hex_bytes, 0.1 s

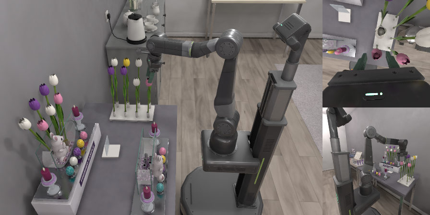R -79 814 1230, -26 97 -4, -20 -1 98, 56. Base. Camera 1123, -1 64 77, 100 1 0

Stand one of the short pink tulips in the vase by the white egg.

7E47FD86F800800800851800800800
